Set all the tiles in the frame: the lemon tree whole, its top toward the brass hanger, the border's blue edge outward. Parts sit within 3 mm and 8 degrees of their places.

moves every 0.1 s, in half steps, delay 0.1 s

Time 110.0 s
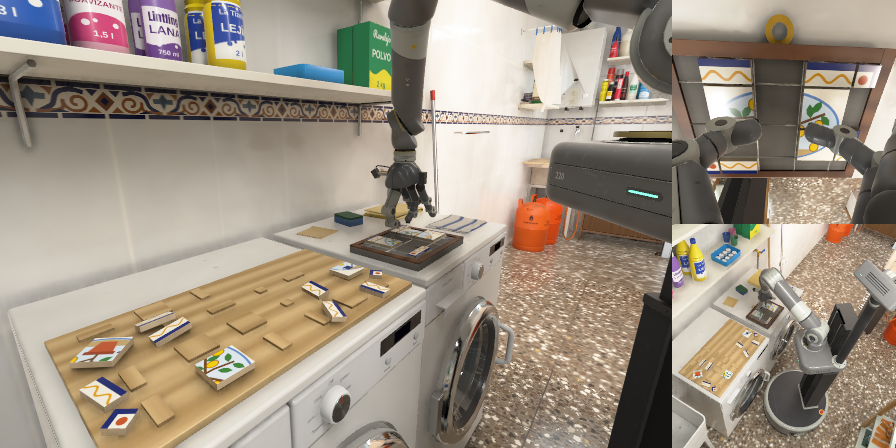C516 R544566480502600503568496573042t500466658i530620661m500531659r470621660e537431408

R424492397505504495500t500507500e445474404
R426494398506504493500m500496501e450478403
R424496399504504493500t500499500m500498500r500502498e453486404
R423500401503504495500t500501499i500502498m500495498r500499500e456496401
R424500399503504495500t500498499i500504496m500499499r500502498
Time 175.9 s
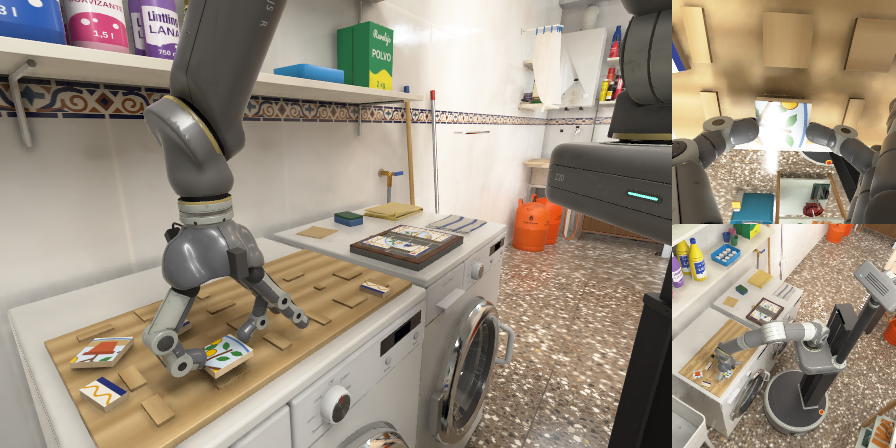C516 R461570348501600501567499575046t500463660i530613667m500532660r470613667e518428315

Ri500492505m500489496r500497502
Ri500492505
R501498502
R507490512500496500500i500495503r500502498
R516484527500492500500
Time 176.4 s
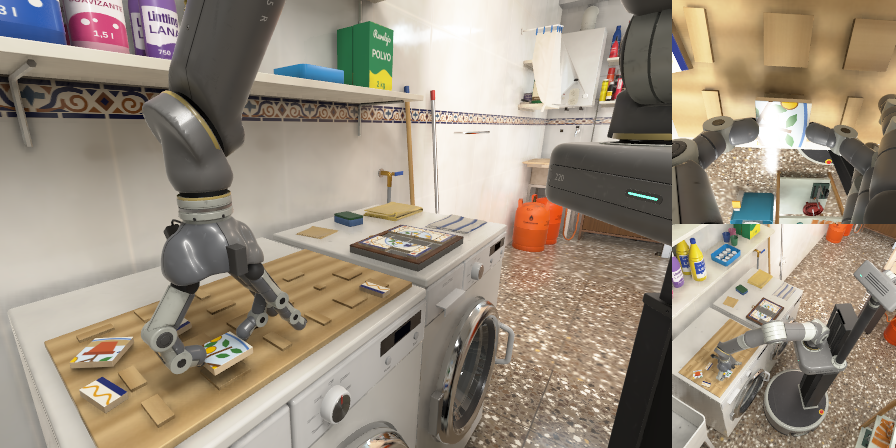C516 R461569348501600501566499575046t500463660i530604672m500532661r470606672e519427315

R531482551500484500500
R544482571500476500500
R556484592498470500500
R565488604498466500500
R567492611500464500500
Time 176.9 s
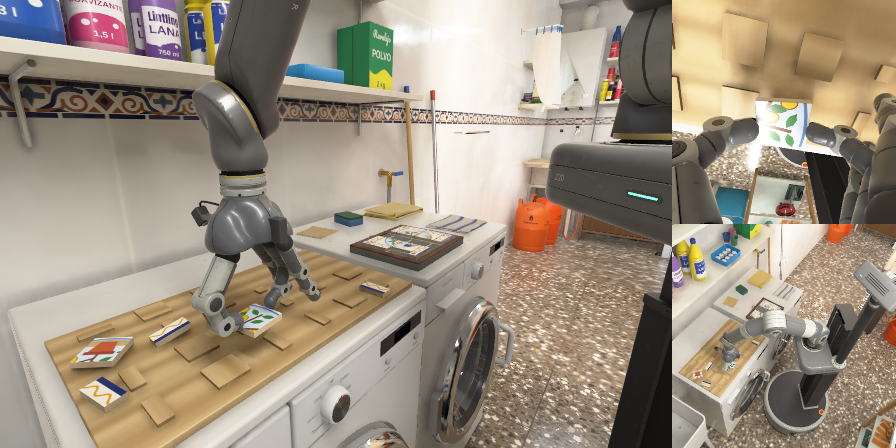C516 R470565364501600501552499586046t500463660i530601674m500532661r470602674e521419327

R568492609500464500500
R570492610500464500500
R569494612500464500500
R567494611499464498500
R568496609499464498500
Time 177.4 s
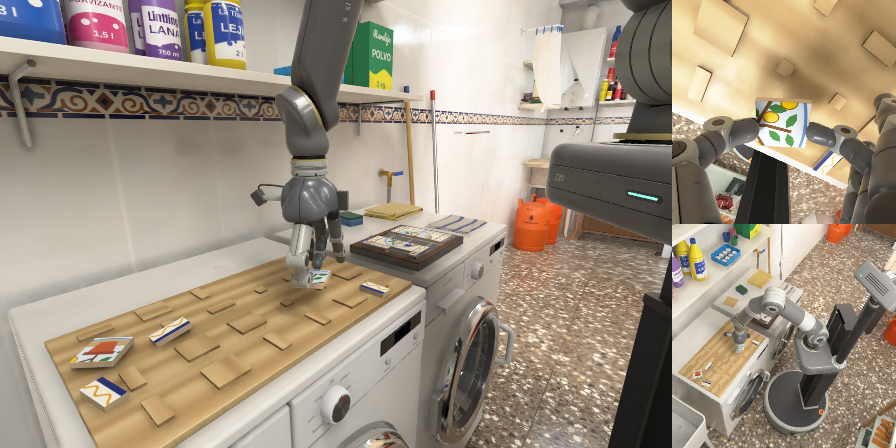C516 R491563397500600500516500599046t500463660i530601674m500532661r470602674e527411358

R568498609500464500500
R569500612500464500500
R569500612500464500500
R568502609500464500500
R568502609500464500500
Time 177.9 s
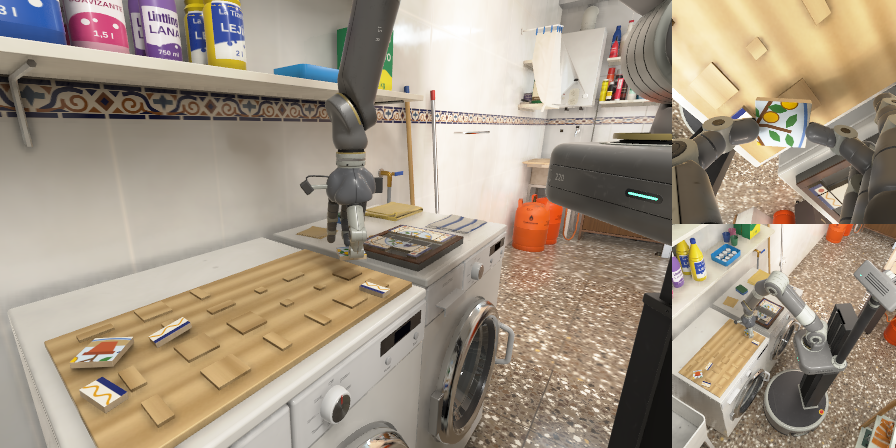C516 R508563425500600499484501599046t500463660i530601674m500532661r470602674e534411378

R568504609500464500500
R568504609500464500500
R568506609502464500500
R567508611502464500500
R566508607500464498500
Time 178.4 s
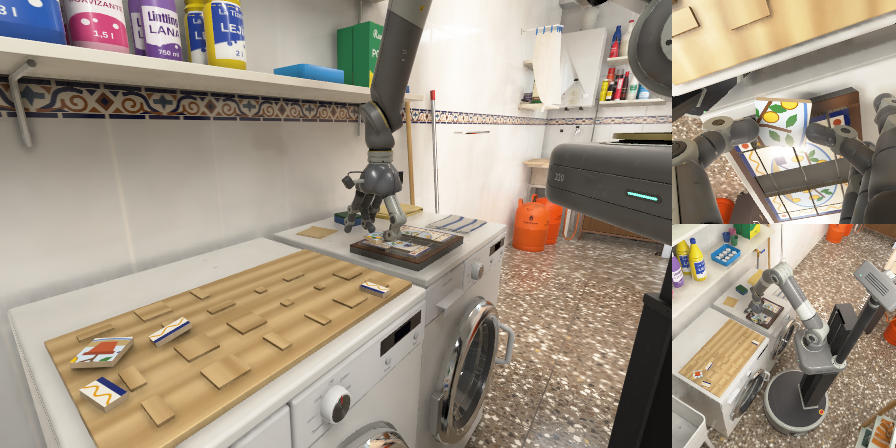C516 R527564455500600499450501587046t500463660i530601674m500532661r470602674e546415401

R559508597500468500500
R550508580502474500500
R538508557502482500500
R523508539502488500500
R511514521502492500500
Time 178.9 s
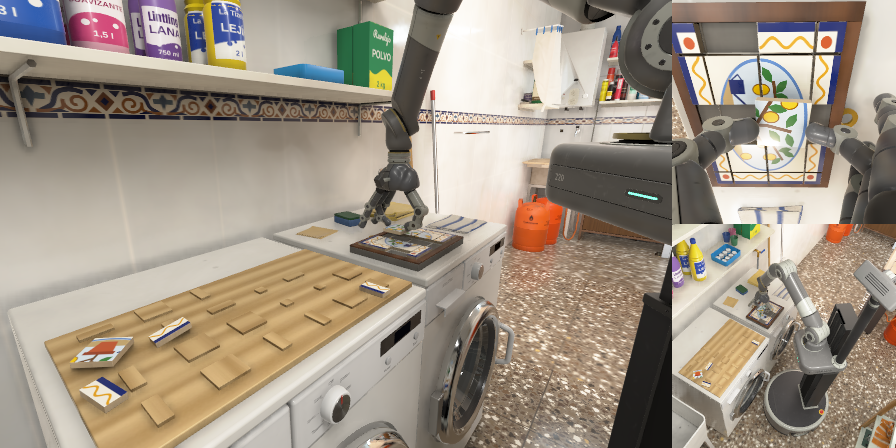C516 R542567479501600499428501570046t500463660i530601674m500532661r470602674e557424416

R506518510
R503516505
R501510502
R500506498t500508496i500499500m500490497r500506496
hold
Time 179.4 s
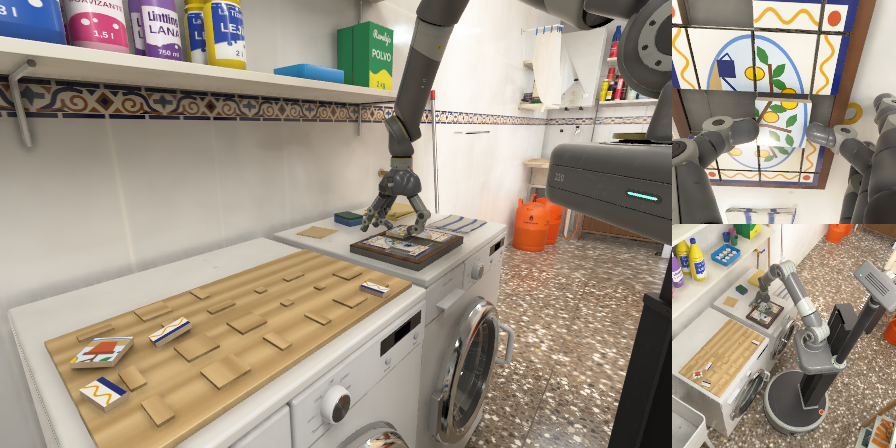C516 R544571483501600500426501567046t500463660i530601674m500532661r470602674e558427419

R498500500500498500500i500498501
R500500500t500507497i500497501m500489496
hold
hold
Ri500497501
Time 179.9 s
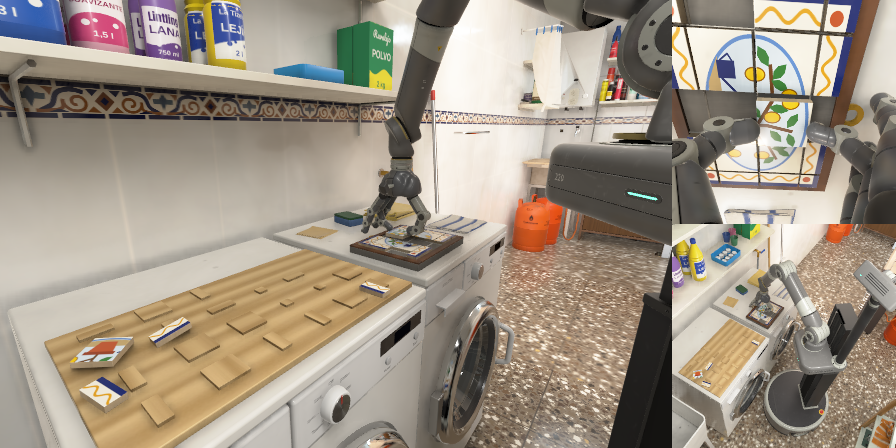C516 R544571482501600500425500567046t500464659i530597675m500533661r470603673e558427419

R500500500
R500504498501500502500
R502510499503500503500
R502512499503500503500
R500512500
R500510500
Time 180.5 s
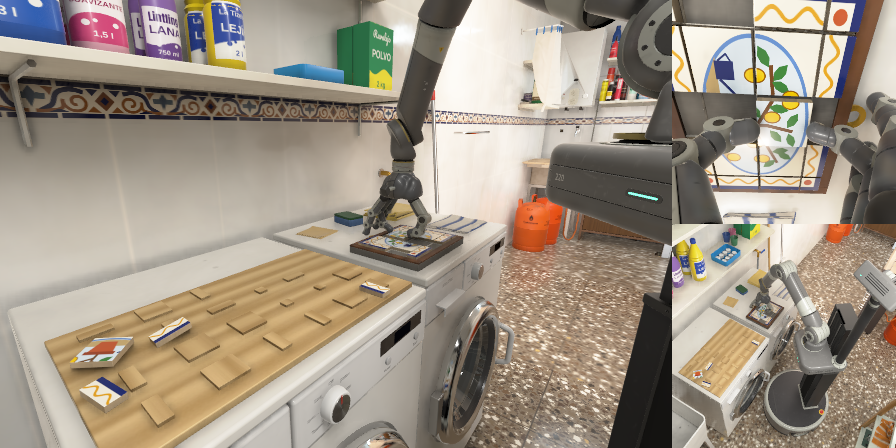C516 R544573482499600501425498567046t500464659i530595676m500533661r470603673e559428420

hold
hold
hold
R500500500t500505498m500491497r500504498
Rt500502499m500497499r500502499
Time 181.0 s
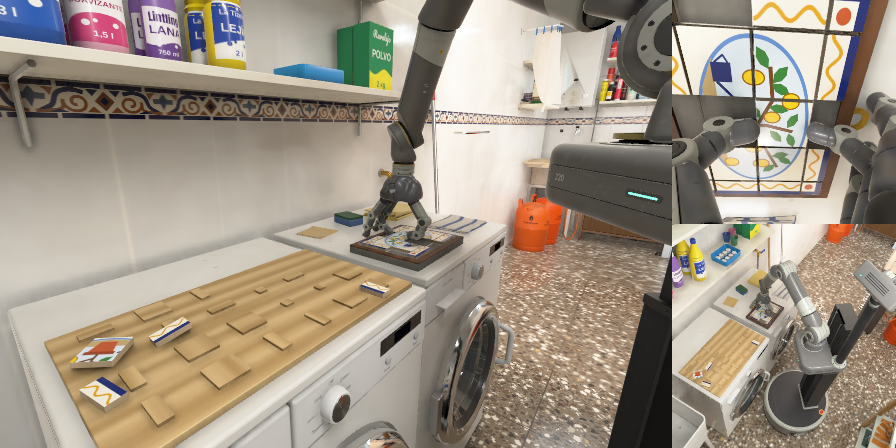C516 R544575482499600502425498567046t500464659i530595676m500533661r470603673e559428421

R500498500t500500501m500500501r500499500
R500492500r500498501
R499484498
R496476491500496500500m500500499r500497502
R495472480500488500500t500503498i500530481m500499498r500521484
